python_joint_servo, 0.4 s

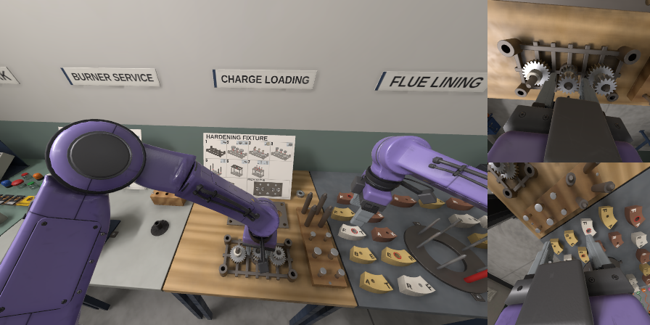R joints 135 69 57 114 -35 -114 11, 440 -311 1067, 0 0 -100, 92 -39 0, 66. L joints 131 -2 48 110 -38 -52 85, 373 -27 910, 0 0 -100, -12 -99 0, 47. Torso joints 756. Base. Camera 136 5 1483, 77 5 -63, 7 -100 0
right.servo_j([2.364, 1.208, 0.988, 1.996, -0.609, -1.989, 0.199])
right.gripper.move(0.066)
left.servo_j([2.283, -0.043, 0.839, 1.912, -0.658, -0.901, 1.492])
left.gripper.move(0.047)
torso.move(0.756)
base.move(0.000, 0.000, 0.000)

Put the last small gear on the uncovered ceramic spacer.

right.servo_j([2.325, 1.112, 1.011, 1.887, -0.591, -1.955, 0.153])
left.servo_j([2.332, 0.024, 0.886, 1.933, -0.605, -0.989, 1.492])
base.move(0.000, 0.000, 0.001)
